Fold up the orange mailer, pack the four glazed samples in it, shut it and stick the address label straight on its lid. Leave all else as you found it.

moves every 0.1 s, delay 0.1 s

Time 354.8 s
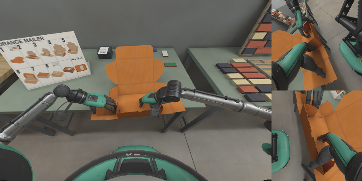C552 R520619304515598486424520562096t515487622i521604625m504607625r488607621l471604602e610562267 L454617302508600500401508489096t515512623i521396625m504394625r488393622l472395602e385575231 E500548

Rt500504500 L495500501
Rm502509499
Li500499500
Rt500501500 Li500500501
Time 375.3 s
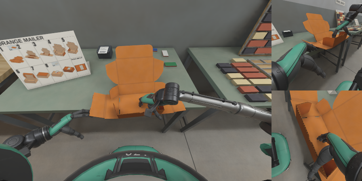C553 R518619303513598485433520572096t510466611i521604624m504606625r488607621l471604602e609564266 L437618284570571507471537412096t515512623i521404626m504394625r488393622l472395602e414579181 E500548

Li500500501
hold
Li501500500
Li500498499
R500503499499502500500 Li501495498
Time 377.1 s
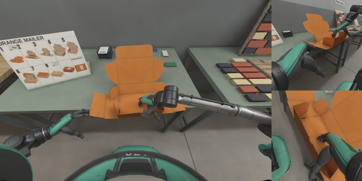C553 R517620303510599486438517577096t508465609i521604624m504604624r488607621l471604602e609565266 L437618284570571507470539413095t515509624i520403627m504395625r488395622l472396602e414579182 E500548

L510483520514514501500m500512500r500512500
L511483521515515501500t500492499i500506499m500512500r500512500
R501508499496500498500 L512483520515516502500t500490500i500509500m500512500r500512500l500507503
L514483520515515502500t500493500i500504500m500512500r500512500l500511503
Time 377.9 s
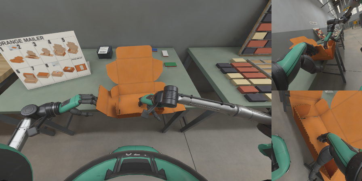C553 R517620303510599487438517577096t507465608i521604624m504604624r488607621l471604602e608565266 L449604300571570507438566458052t515488624i521421626m504421625r488419622l472416609e405589205 E500548

L513490513509509501500t500493499i500505499m500502499
Lt500499500i500500499m500499500
Li500498500
Lm500497501
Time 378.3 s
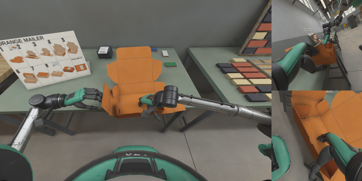C553 R516620303510599487438517577096t507465608i521604624m504604624r488607621l471604602e608565266 L453600304570571507433569472046t515484624i521423625m504423625r488420622l472418609e403591215 E500548

L500499501500500500500
Lm500497501
L506498504502502500500
L518495509507507501500
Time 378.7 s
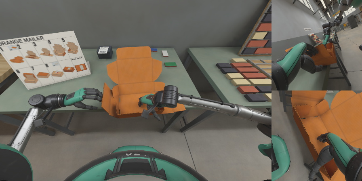C553 R517620303510599487438517577096t507465608i521604624m504604624r488607621l471604602e608565266 L454600304571571507433569473050t515485624i521421625m504421626r488420622l472418609e404591215 E500548

L526493513509510501500m500498500
L528495513509509501500
L526500510507506501500
L523507506504503501500e505504511
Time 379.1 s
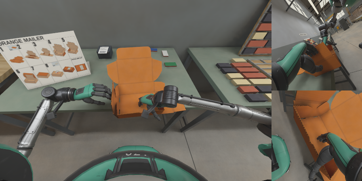C553 R516620303510599486438517577096t507465608i521604624m504604624r488607621l471604602e608565266 L464598308571570507430571490050t515485624i521421625m504420626r488420622l472418609e405594224 E500548

L519511504e505503505
L515512503500500500500m500500499
L511513502
L508514501
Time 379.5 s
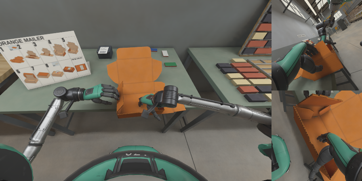C553 R517620303511599487438517577096t507465608i521604624m504604624r488607621l471604602e608566267 L472602310571570507430571493051t515486624i521420625m504420625r488420622l472418609e407595228 E500548

L505514501m500501500
L503514501i501504500
L502513501m500503501
L501512501i500504500m500505501
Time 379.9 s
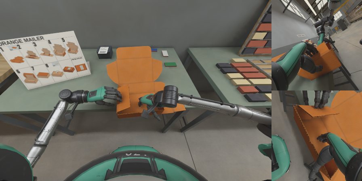C553 R517620303510599487438517577096t507465608i521604624m504604624r488607621l471604602e608566267 L474606310571570507430571493053t515486624i521419626m504416625r488420622l472418609e409597227 E500548

L500512501m500507500
L499511501i500505500m500508500
L498510501m500509499
Lm500509499
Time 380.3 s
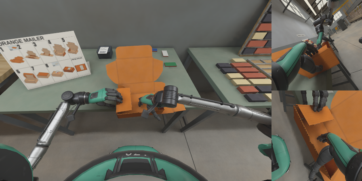C553 R516620303510599486438517577096t507465608i521604624m504604624r488607621l471604602e608566267 L474609310571570507430572493053t515486624i521419626m504417626r488420622l472418609e410597227 E500548

Li500506499m501510498
hold
Li499507499m501511498
L499504500496497501500m500512498
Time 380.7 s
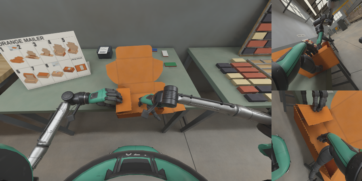C553 R516620303510599486438517577096t507465608i521604624m504604624r488607621l471604602e608566267 L474610310571570508431572493053t515486624i522419625m504417626r488420622l472418609e410597227 E500548

L500502498491492501500i499507500
L500499497486487500500i500507500m500513498
L500498496484485500500m500513497
L500498496484485500500i500503500
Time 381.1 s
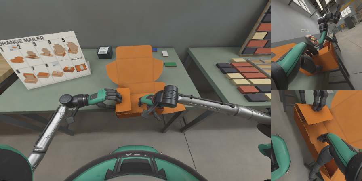C553 R516620303510599486438517577096t507465608i521604624m504604624r488607621l471604602e608566267 L474608309571570507434570475048t515486624i521425625m504420626r488420622l472418609e410597222 E500548

L500498496485485500500i499500500
L500498495485485499500i500496500
L500498495484485499500i500495500
L501498495487488499500m500508499
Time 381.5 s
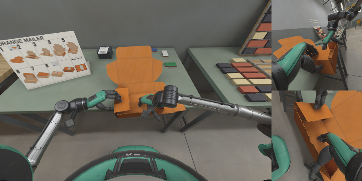C553 R516620303510599486438517577096t507465608i521604624m504604624r488607621l471604602e608565266 L474606307571570508443563447047t515486625i521424625m504423624r488420622l472418609e410595213 E500548

L500500497493494500500m500506499
L500502499497498500500
Lt501499500m500504500
Lm500503500
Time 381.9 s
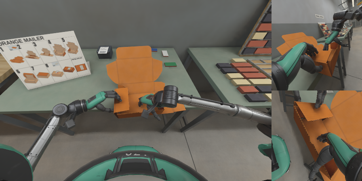C553 R516620303510599486438517577096t507465608i521604624m504604624r488607621l471604602e608565266 L475605306571570508448559437048t514487624i521422625m504425624r488420622l472418609e409593208 E500548

Lt502498500m500502500
Lm500501500r500502500
L500504501
Lt502498500m499500500
Lt502498500m499499501
Lr499503499
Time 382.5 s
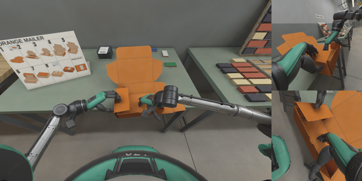C553 R517620303510599486438517577096t507465609i521604624m504604624r488607621l471604602e608566267 L475605306571570508448559438048t514486624i521422625m505424625r488419622l472418609e409593208 E500548

Lt502498500m499499501
Lm499499500
Lm499498500
Lt502499500r499504500
hold
R502502498m500501501 Lm501499500
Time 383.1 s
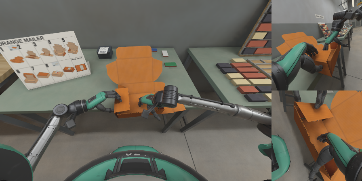C553 R517620303510599486438517577096t507465609i521604624m504604624r488607621l471604602e608565267 L475606306571570508448559438049t515485624i521422625m503422625r488419621l472418609e409593208 E500548

R502491497m500500501 L500504501t502499500r499505500
R501480498i500501500m500499500
R500473499t502506506i500504499m500503500 Lt502499500
R501471499t505512509i500502499m500503500
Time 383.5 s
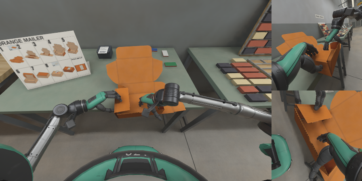C553 R517616302511598484439519577096t507466609i521605624m504605625r488607621l471604602e609564267 L475606305571570508448559438049t515485624i521422625m504421625r488419621l472418609e409593208 E500548

R503468500t506516511m500502501 Lr499506501
R509466504498501502500t505514507i500499500m500499500
R520467511496504506500t503510504m500499500
R530471518494507510500t502506502
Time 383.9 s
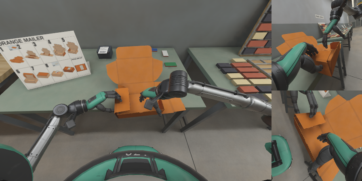C553 R519602302510598483439520577096t513481620i521606624m504607625r488607621l471604602e610559268 L475606305571570508448559438049t516485624i521422625m504421625r488419622l472418609e410593208 E500548

R537478523492509514500 Lr498506499
R543484528491511516500 Lr498507499
R548487532490513519500t500501501 L499504500
R550489534489514521500 Lt501499500
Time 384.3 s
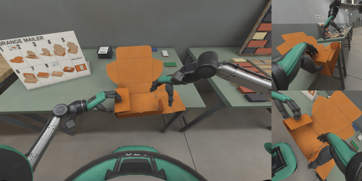C553 R533592311489596473446517582096t515487622i521606624m504607625r488607621l471604602e621549256 L475606305571570508448559438049t516485624i521422625m504421625r488420622l472418609e410593208 E500548

R549491535489515521500
R544497536488515522500
R537505537488515523500
R526515539488516523500e494515511
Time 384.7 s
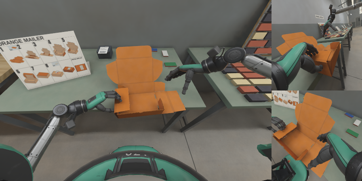C553 R553588325454582465459516590096t515488623i521606624m504607625r488607621l471604602e625544247 L475606305571570508448559438049t515485624i521422625m504421625r487420622l472418609e409593208 E500548

R515525539487516523500e489523518 Lt501500500r499508499
R505530538488515522500
R498533535489515521500
R489529529490513518500
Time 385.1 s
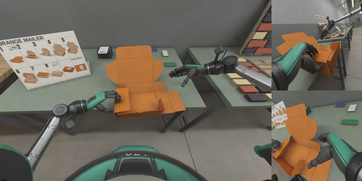C553 R560596341423554467474521594096t515488623i521606624m504607625r488607621l471604602e621553253 L475605305571570508448559438050t515486624i521422625m504421625r487420622l472418609e409593208 E500548

R478522520492510513500 L499504500
R468514510495506508500 Lt500499500
R462507501498503504500
R460501496 L499503500
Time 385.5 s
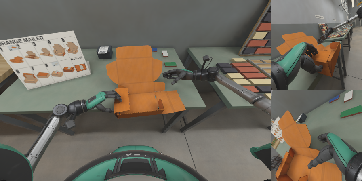C553 R551605351409533474483527595096t515488623i521606624m504607625r488607621l471604602e613564259 L475605305571570508448559438050t515486624i521422625m504421625r487420621l472418609e409593208 E500548

R461499494e498500503 Lt501498500
R468499495
R484499498
R495500500 L500504500
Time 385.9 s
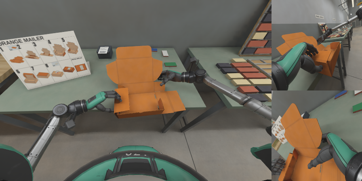C553 R536605349409532475484527595096t515488623i521606624m504607625r488607621l471604602e612566260 L475605305571570508448559438050t515486624i521422625m504421625r487420621l472418609e409593208 E500548

Lr500508500
R500500500
Ri500499501 L499504500
Ri500500501
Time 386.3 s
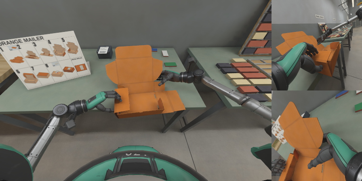C553 R534605349408532475484527595096t515488623i521606624m504607625r488607621l471604602e612566261 L475605305571570508448559438050t515486624i521422625m504421625r487421622l472418609e409593208 E500548

R500497497501499500500
R500493492502498500500
R499491489503498500500 Lt500498500r500507499
R499491489503499500500
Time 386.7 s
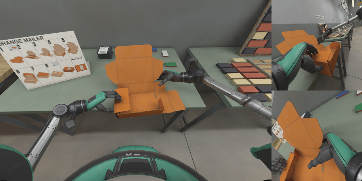C553 R534604347409532475483526595096t515488623i521604625m504607625r488607621l471604602e613565259 L475605305571570508449559438050t515486624i521422625m504421625r488421622l472418609e409593208 E500548

R500492488504499501500i501502499
R501492487505499501500i501503499
R502493486505499501500
R502494485505500501500
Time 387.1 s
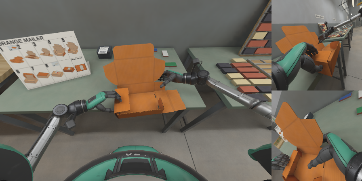C553 R535600342409533475481520596096t515488623i521604625m504607625r488607621l471604602e616563255 L475606305571570508449559438049t515485624i521422625m504421625r488420622l472418609e409593208 E500548

R501496485505500501500i500502499
R501497486505500500500
R502497488504500500500 Lr499508499
R501498491504500501500
